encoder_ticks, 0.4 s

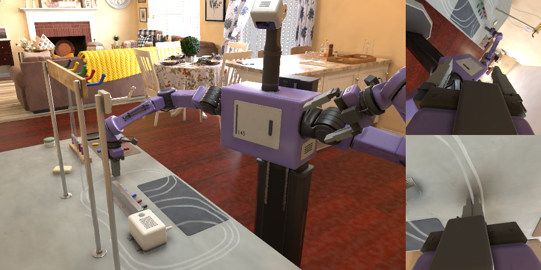R joints 136 99 34 104 -70 -97 52, 400 -514 24, 1 -1 -100, -22 -98 1, 5. L joints 151 104 73 120 111 121 -156, 290 295 403, 1 -84 -54, 31 -51 80, 94. Torso joints 690. Base. Camera 1107 625 674, -70 -63 -35, -67 74 0
3596,3179,2434,3235,1249,939,2635,5,3761,3236,2882,3411,3316,3424,273,94,690,0,0,2048

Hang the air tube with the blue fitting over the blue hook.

3617,3204,2606,3339,1327,702,2655,0,3761,3235,2882,3411,3316,3424,273,94,690,0,0,2048
